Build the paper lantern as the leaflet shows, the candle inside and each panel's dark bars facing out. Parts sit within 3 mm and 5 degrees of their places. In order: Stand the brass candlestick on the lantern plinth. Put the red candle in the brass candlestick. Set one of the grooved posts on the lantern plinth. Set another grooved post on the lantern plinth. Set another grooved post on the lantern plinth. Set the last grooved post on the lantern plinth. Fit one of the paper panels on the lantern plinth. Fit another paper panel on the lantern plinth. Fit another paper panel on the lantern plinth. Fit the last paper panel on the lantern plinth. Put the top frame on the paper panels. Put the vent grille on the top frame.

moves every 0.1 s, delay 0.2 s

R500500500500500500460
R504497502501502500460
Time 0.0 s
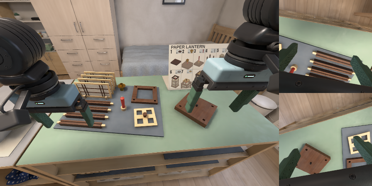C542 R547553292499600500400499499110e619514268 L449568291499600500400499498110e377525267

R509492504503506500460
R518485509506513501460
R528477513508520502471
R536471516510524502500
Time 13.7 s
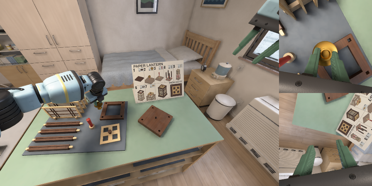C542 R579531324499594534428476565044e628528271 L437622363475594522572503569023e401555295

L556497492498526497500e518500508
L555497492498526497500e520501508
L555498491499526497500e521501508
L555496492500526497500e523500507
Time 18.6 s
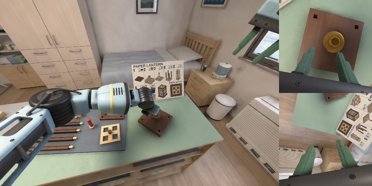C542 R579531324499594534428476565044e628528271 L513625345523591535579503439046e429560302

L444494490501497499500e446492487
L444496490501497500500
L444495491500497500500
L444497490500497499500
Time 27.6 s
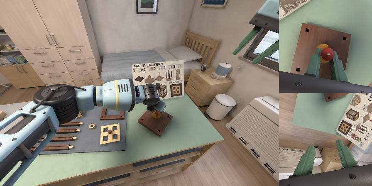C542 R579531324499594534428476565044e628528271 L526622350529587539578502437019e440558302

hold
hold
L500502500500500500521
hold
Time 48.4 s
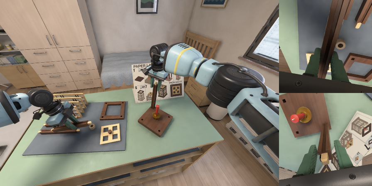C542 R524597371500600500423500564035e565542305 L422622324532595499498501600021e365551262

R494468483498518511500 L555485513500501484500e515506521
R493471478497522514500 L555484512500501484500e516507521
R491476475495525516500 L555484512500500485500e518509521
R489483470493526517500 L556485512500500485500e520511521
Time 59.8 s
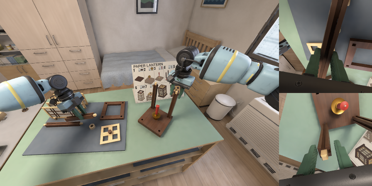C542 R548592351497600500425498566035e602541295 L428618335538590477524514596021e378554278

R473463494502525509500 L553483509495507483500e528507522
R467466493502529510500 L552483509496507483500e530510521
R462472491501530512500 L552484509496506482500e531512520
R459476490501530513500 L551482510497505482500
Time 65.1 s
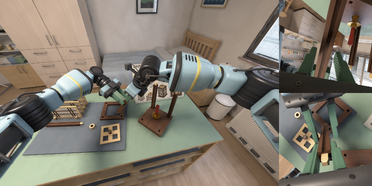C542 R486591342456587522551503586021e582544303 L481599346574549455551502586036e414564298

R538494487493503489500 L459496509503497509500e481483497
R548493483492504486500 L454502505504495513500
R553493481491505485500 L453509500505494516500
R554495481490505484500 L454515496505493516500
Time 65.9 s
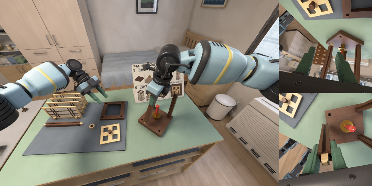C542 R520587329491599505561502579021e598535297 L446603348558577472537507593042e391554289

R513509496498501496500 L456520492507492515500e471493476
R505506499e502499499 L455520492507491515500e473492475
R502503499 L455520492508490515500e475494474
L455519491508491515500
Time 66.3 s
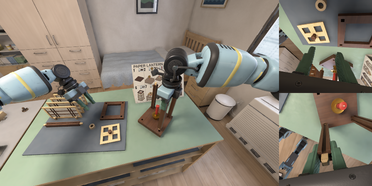C542 R529591326500600500563500578021e601536295 L427612344541590487524504597042e377551278

L454519491509491514500
L455521492509490513500
L455521493509490513500
L458522494509491512500
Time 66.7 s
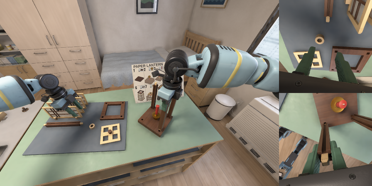C542 R530592326500600500563500578021e601535295 L407621340523597503510494599042e368551267

L461524495509492511500e489501481
L469524497508493509500
L478522500506495507500
L487520501503497504500
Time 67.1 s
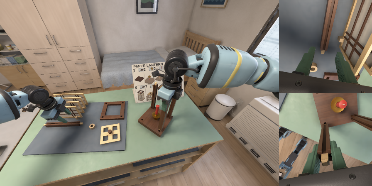C542 R530591326500600500563500578021e601535295 L390631338505598518499482598042e363552259

L494514502502498502500
L498509501
hold
hold
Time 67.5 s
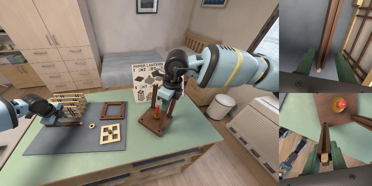C542 R530591326500600500563500578021e601535295 L385638338499597523496477597042e363554259

hold
R500502500 L500503500
R500504500 L500506501500501500500
R499506500 L500511502
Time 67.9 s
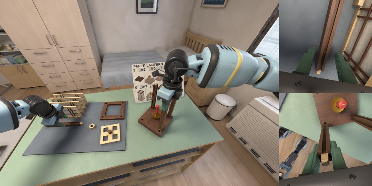C542 R530592326500600500563500578021e601535295 L385639338499597523496477597042e363555259

R499507500 L501514502
R500508500 L501515503499501499500
R500508500500500501500 L500513503
R500509500 L500509502500500500500
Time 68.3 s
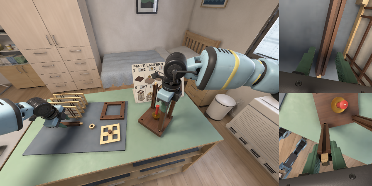C542 R529594326500600500563500578021e600537296 L385644339500597522497478597042e365557261

R500509500 L500506501
R500508500 L500503500
R500507500 L500501500500500500460
R500506500 L500500500500500500460
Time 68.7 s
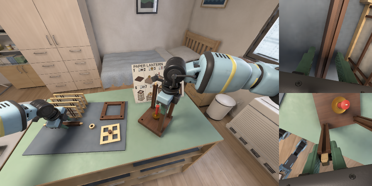C542 R529598326499600500563501578021e601539296 L385647340500597522497478597042e366558262

R500504500 L500500500500500500466
R500502500
hold
hold
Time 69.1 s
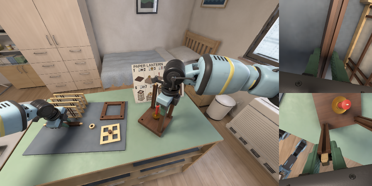C542 R529600326499600500563501578021e601540296 L385647340500597522497478597022e366558262

L500500500
L500496500
L500491501
L500483501
L500477501
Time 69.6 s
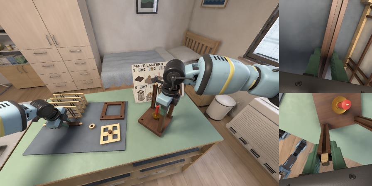C542 R529600326499600500563501578021e601540296 L385646340500598522497478597021e366558262

L500477501
L500482500
L500490500
hold
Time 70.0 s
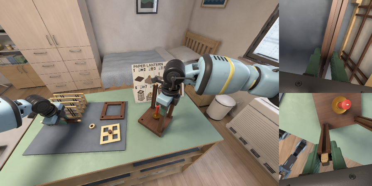C542 R529600326499600500563501578021e601540296 L385637340500597522497478597021e364555260

hold
hold
R500502500500500500514 L504494498499501499500e499494499
L511487495498502498500
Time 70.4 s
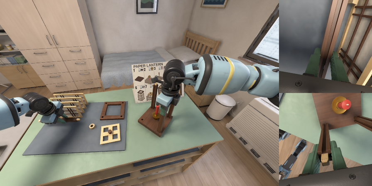C542 R529600326499600500563501578021e601540296 L385636340500598522497478597021e364554259

R500502500 L523481490495505495500
L535480485492507492500
L544481482491509489500
L550485481490510488500
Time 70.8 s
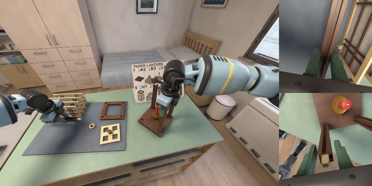C542 R529600326499600500563501578035e601540296 L397628335510599514503486599021e363551259

R500496500 L554486484489510486500e508498514
R499490501 L556486488489510486500e511498519
R497480502500499501500 L554484496490510485500e515501523
R493473502501499503512 L554484502491510485500e519504527
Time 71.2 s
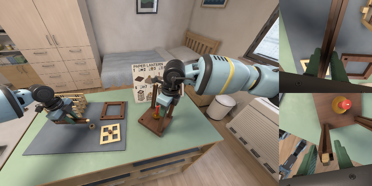C542 R529598326499600500563500578035e601539296 L417622329528596498515498599021e366551264

R486466505504498506500 L553482508492509484500e523505530
R479466508505497509500 L553483511492509484500e527508531
R472469511507495512500 L551482514492509484500e531509531
R466475513509495513500 L551482515493508484500e534510531
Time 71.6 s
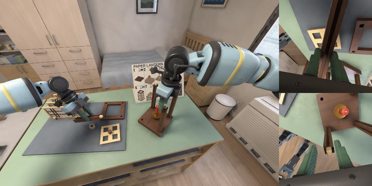C542 R522583329488599506560502580035e600534296 L442614332549585479531506595021e376553277

R461482514510494514500 L551482516493508483500e537512529
R459485515510494514500 L550481516494508483500e540513527
R460490515509495513500 L548481516494507483500e542512525
R463495514508496512500 L545483515494506484500e543511521
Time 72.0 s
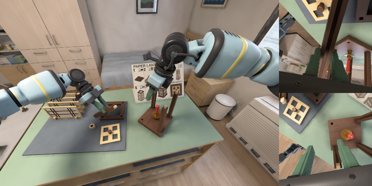C542 R508576334471594516553502585047e595533297 L461607338562570466542507590021e392558289

R470502512507497509500 L538486512496505486500
R477505509505498506500 L531487510497503489500
R485507506502499503500 L520492506498502493500
R491506503501500502500 L512496504498501495500
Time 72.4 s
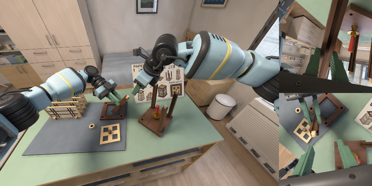C542 R495575339458588523549500587047e590537300 L478600344572554456550503587021e409562297

R497504501 L505498502
hold
hold
R500500500
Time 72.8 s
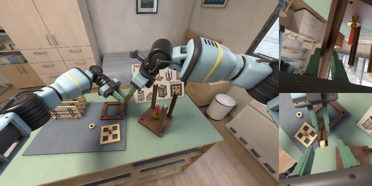C542 R492577340456587524549500587047e589538301 L481599345574550455551503586021e413563298

R500501500
R498503499499501500500
R495507498498501500500
R491514499498502501500
R488520501498502501500
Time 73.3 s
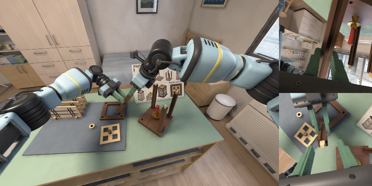C542 R492578340456587524549501587047e588539301 L481599345574550455551503586021e413563298

R488523503
R490520505
R493514503
R496508502
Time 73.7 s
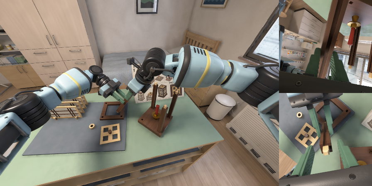C542 R487586341456587522551504586047e583543303 L481599345574550455551503586021e413563298

R498504501
hold
hold
R500500500500500500460
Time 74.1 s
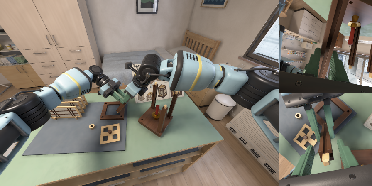C542 R485589341456587523551503586047e582544303 L481599345574550455551503586021e413563298

R500500500500500500460
R500500500500500500460
R500500500500500500472
hold
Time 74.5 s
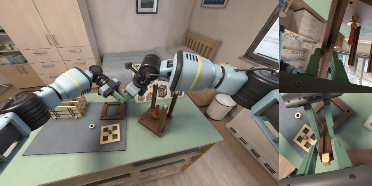C542 R486589342456587523551503586022e582545303 L481599345574550455551503586021e413563298

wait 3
L501500500500500500515
hold
hold
R500499500
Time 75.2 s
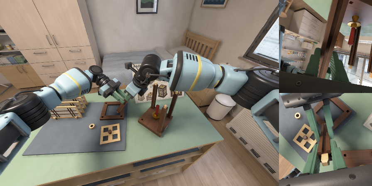C542 R485589341456587523551503586021e582544303 L481599345574550455551502586029e413563298

hold
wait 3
L497499502
L494496504
R501500500499502500500 L487493507501500501500
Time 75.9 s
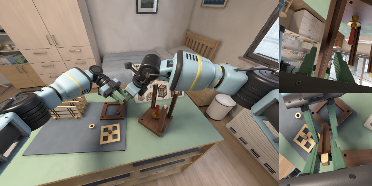C542 R485589341456587523551503586021e582544303 L481599345574550455551503586036e413563298

R503500500496506500500 L477490510501500503500
R505499501493511499500e498493500 L466489513501498506490
R507498502490517499500 L458491513501497511500
R508497502488522498500 L453496511502496515500e489479498
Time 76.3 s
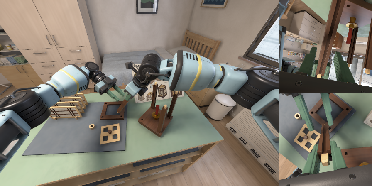C542 R487589341458588521558508581021e582543303 L471595349572554456550504587028e413559299

R510497502487525498500 L451501508502495517500e482480495
R511497503487526497500 L451505504503494518500e476484492
R511498502487527497500 L450510502503494518500e474488489
R510496502488528497500 L450509501504494518500
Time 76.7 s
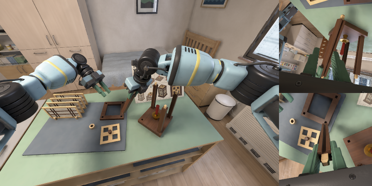C542 R491589343468593517583519553021e579540303 L451595353560571463541512590026e406552297

R511499502489528496500 L450511500504493518500
R511498503490528495500 L450509501505492517500
R510499503490528495500 L449509501505492517500
R510500503491529495500 L449510501505492517500e479489486
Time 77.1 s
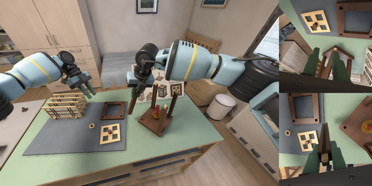C542 R495587344479597511597519511021e576537304 L429599353543586474527515595026e394547291

R511499502492529494500 L450510501506492517500e479489484
R511500502494529494500 L450510501506492516500e481491484
R511502502494528494500 L450510500507491516500
R510505502495525494500 L452512501507491515500
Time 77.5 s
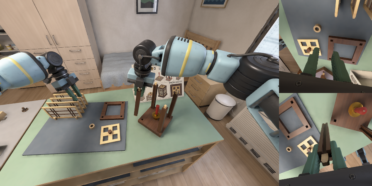C542 R500587345491599505594510467021e572535304 L407603353524596486512512599026e385544285

R509507502496521495500 L454515501507492514500
R507509501498515496500 L463518501506493512500
R505508501499508498500 L473520500504495508500
R503505501 L484518500503497505500
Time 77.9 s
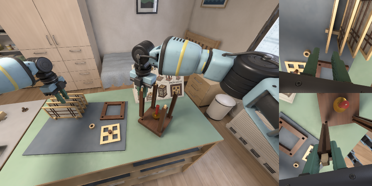C542 R504590345499600500580501440021e570535304 L388609354505600497499503600026e379544279

L492514500
R500501500500500500500 L498508500
L499504500
hold
